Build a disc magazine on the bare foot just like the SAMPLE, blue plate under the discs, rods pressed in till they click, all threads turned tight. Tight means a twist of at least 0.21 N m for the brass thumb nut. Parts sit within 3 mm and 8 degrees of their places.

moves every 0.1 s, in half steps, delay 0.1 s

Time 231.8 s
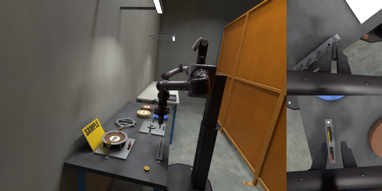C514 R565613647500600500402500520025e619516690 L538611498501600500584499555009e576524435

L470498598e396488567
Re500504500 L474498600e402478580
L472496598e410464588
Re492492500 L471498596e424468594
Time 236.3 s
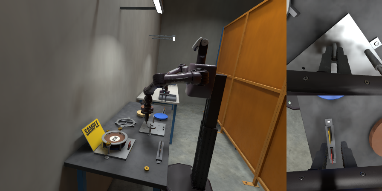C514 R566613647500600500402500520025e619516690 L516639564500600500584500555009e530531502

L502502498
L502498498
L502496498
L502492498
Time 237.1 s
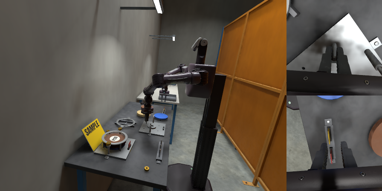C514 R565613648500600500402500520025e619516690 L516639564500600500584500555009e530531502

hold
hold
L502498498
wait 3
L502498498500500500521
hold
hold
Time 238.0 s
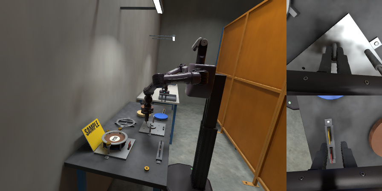C514 R565613648500600500402500520025e619516690 L516639564500600500584500555009e530531502

hold
hold
hold
L502496498
L502476498
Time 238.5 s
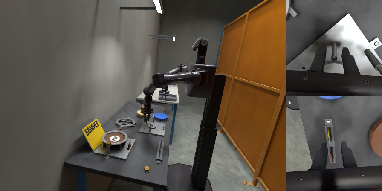C514 R565613648500600500402500520025e619516690 L516639564500600500584500555030e530531502

L503452495
L503434493
L505426485
L512436459
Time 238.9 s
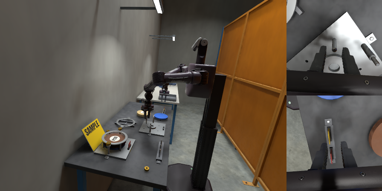C514 R565613648500600500402500520025e619516690 L516630564500600500584500555030e529526499

L518456433e508468433
L522478411e518478419
L526492400e525486415
L526498399
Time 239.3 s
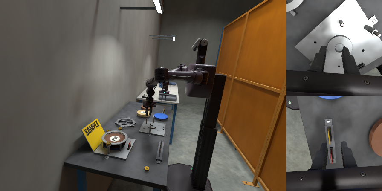C514 R566613648500600500402500520025e619516690 L519620550500600500584500555030e532519484

L526500400
L528502400
L526500400
L524498401
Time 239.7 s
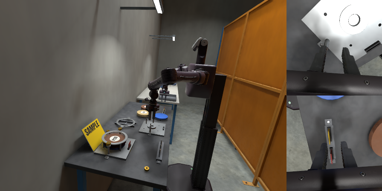C514 R565613647500600500402500520025e619516690 L525620528500600500584500555030e541518464

L526500400e568496426
L526500400
L526500400
L526500400
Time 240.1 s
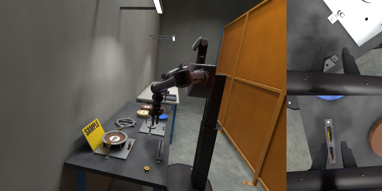C514 R565613647500600500402500520025e619516690 L530620506500600500584500555030e558518446

L526498402
L526498402
L525502405
L522510420
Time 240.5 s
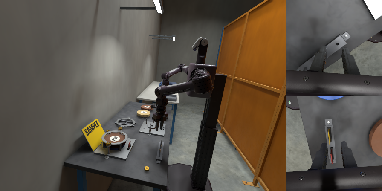C514 R566613647500600500402500520025e619516690 L536620484500600500584500555030e581522433

L517520437
L509528463
L504532489
L502520500
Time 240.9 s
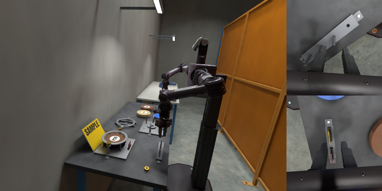C514 R566613647500600500402500520025e618516690 L540624470500600500584500555030e593523431

hold
hold
hold
hold
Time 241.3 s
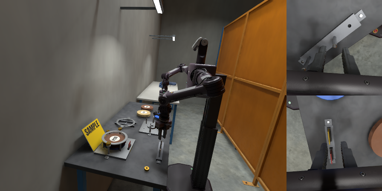C514 R565613647500600500402500520025e618516690 L540627470500600500584500555030e592523431

hold
L500500502
L501500504
hold
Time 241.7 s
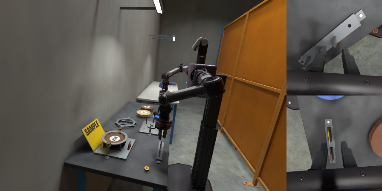C514 R565613647500600500402500520025e618516690 L540627470500600500584500555030e592523431

hold
hold
L502514500
L502530500
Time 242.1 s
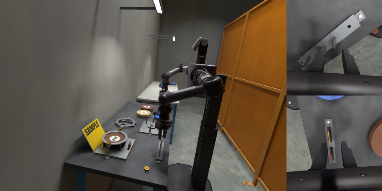C514 R566613647500600500402500520025e618516690 L540627470500600500584500555030e592523431

L500538500
L502540502
L502534502
L502526502
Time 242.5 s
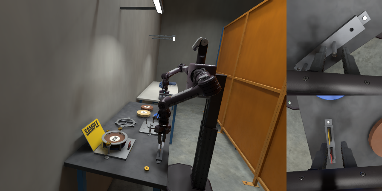C514 R565613647500600500402500520025e618516690 L540636470501600500584500555030e587523432

L502514500
hold
hold
L502498502500500500470
hold
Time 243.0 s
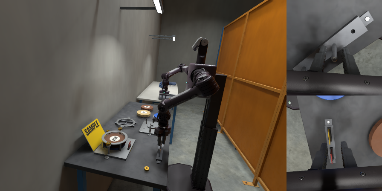C514 R565613647500600500402500520025e618516690 L540639470500600500584500555030e584523432

hold
hold
hold
hold
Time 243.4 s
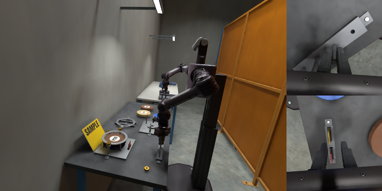C514 R565613647500600500402500520025e618516690 L539639471500600500584500555010e584523433

hold
hold
L502478500
L502454500
L502434500
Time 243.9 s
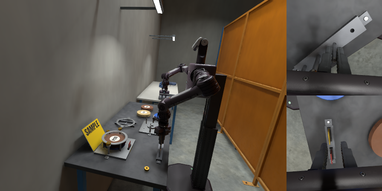C514 R565613647500600500402500520025e618516690 L539635470500600500584500555009e586523432

L504422501
L501418506
L495422515
L482440543
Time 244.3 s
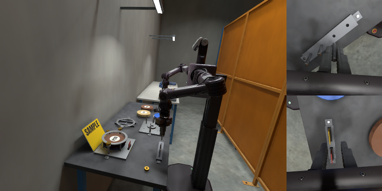C514 R566613647500600500402500520025e618516690 L539619471500600500584500555009e594523431

L472460571
L465480587
L463492594
L463498596
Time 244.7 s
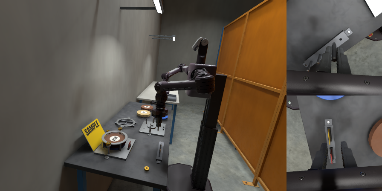C514 R565613647500600500402500520025e618516690 L532611487501600500584500555009e581521433

L463498596
L465498595
L465498593
L463498594e418488577
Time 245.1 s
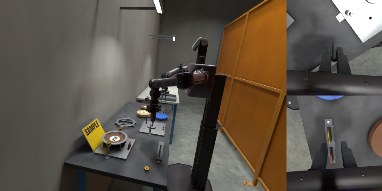C514 R565613647500600500402500520025e619516690 L524611508501600500584500555009e559520445

L463500594e425482581
L462500592e434488585
L465504587
L474518571
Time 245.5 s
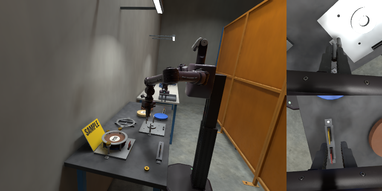C514 R565613648500600500402500520025e619516690 L515612529501600500584500555009e542517463

L483536546
L490546522
L495554507
L500558500
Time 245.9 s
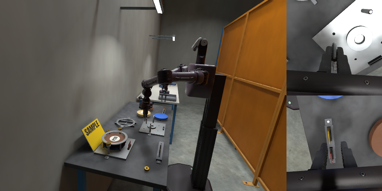C514 R565613648500600500402500520025e619516690 L511620539501600500584500555009e535521475

L502554498
L502546498
L502538498
L502522500
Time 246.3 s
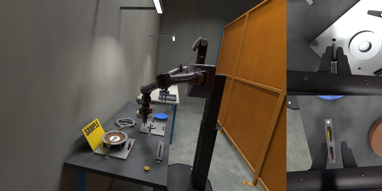C514 R565613647500600500402500520025e619516690 L510632539501600500584500555009e534527478

hold
L502498498
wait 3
L502498498
L503498495
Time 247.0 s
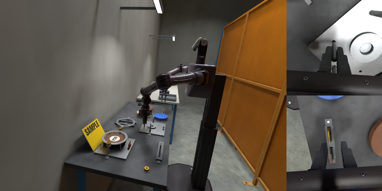C514 R565613647500600500402500520025e619516690 L511634539500600500584500555009e534529479

hold
L502498498
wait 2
L502500500
L500506500
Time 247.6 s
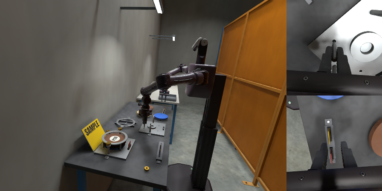C514 R565613647500600500402500520025e619516690 L511634539500600500584500555009e534529478

L498510500
L500510500
L502508500
L502508498
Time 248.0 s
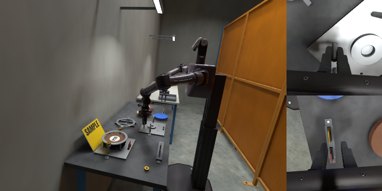C514 R565613648500600500402500520025e619516690 L510636539501600500584500555009e534530479

L502510498
L502510498
L502508498
L502508500
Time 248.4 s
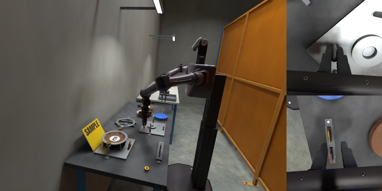C514 R565613647500600500402500520025e619516690 L510638539501600500584500555009e534531480

L502510500
L502512500
L502516500
hold
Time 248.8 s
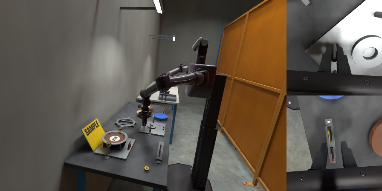C514 R566613647500600500402500520025e619516690 L510639539500600499584500555009e534532480

L502510498
L502506498
L502502498
L502498498
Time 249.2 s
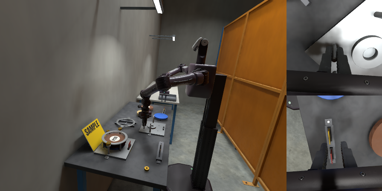C514 R566613648500600500402500520025e619516690 L510639539500600500584500555009e534532480

L502494498
L502492498
hold
hold
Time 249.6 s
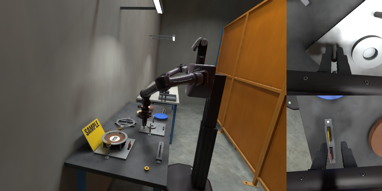C514 R565613648500600500402500520025e619516690 L510639539500600500584500555009e534532480

L503498497
hold
L502498500500500500500
hold
L502498498500500500521
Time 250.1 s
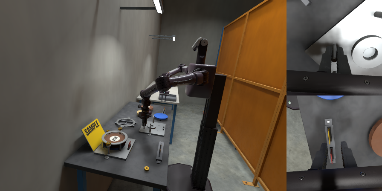C514 R565613647500600500402500520025e619516690 L510639539500600500584500555009e534532480

hold
hold
hold
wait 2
L504496499
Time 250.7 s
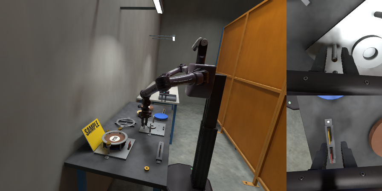C514 R565613648500600500402500520025e619516690 L510639539500600500584500555030e534532480

L504476499
L502452498
L501434494
L505426485
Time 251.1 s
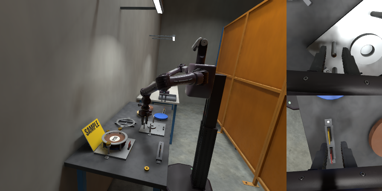C514 R565613648500600500402500520025e619516690 L510634539500600500584500555030e534530478

L514436460
L523456434
L529478414e540480428
L533494403
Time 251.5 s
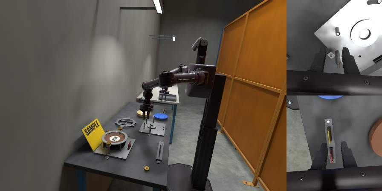C514 R565613648500600500402500520025e619516690 L513620531500600500584500555030e539523468

L532498401
L532500401
L533500403
L533500403
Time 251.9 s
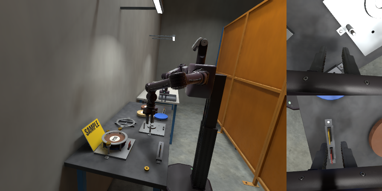C514 R565613647500600500402500520025e619516690 L520620509500600500584500555030e553522450

L533498403
L533498403
L533500403
L535500403
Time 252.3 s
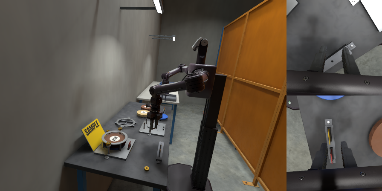C514 R565613647500600500402500520025e619516690 L527620488500600500584500555030e572522437

L533500405
L532500407
L528510420
L522520438e540506498
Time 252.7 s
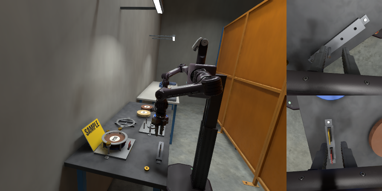C514 R566613647500600500402500520025e619516690 L534620466500600500584500555030e592523431

L511528467
L504530489
L503520497
L502506502
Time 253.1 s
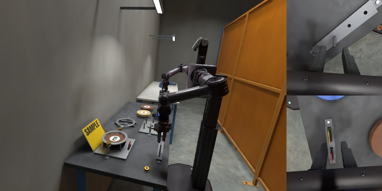C514 R565613647500600500402500520025e619516690 L537626458500600500584500555030e596523430

hold
hold
hold
hold
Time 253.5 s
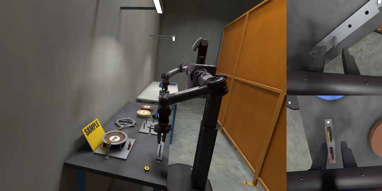C514 R565613647500600500402500520025e619516690 L537627458500600500584500555030e596523430

L500498502
L501498504
hold
hold
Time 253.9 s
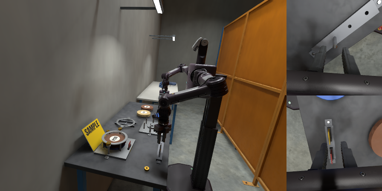C514 R565613647500600500402500520025e619516690 L537627458500600500584500555030e596523430

hold
L504514501
L504530501
L502538500
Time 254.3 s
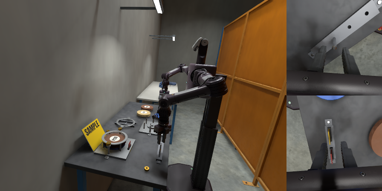C514 R566613647500600500402500520025e619516690 L537629458500600500584500555030e595523430

L502540500
L504536501
L502528502
L502514500
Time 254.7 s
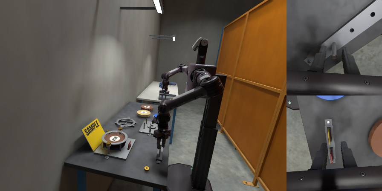C514 R565613647500600500402500520025e619516690 L537638458501600500584500555030e590523431

hold
hold
L502498502500500500470
hold
hold
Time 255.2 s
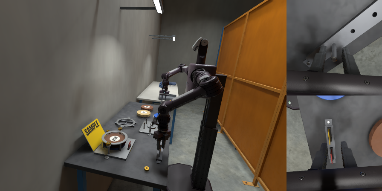C514 R565613647500600500402500520025e619516690 L537639458500600500584500555030e589523431

hold
hold
hold
hold
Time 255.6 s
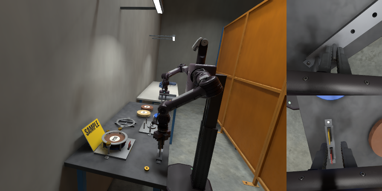C514 R565613647500600500402500520025e619516690 L537639458500600500584500555009e589523431

hold
L502478502
L504456507
L505450532
L509456561
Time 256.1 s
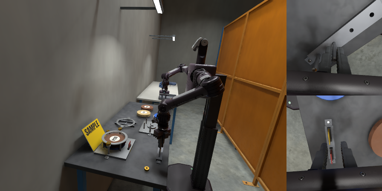C514 R565613647500600500402500520025e619516690 L537634459500600500584500555009e592523431

L510474586
L509490600
L510498604
L512500606e418502526
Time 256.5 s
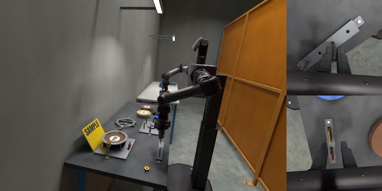C514 R566613647500600500402500520025e619516690 L539628476500600500584500555009e586523432

L514500605e409500536
L514498603e406500547
L511498602e404504559
L512498604e406508567
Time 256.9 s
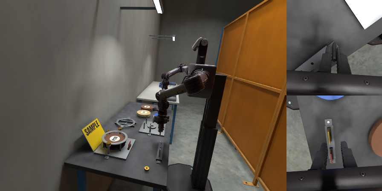C514 R565613647500600500402500520025e619516690 L541628500500600500584500555009e566524440

L512498604e410510578
L512498604e416510587
L514498603
L514498603
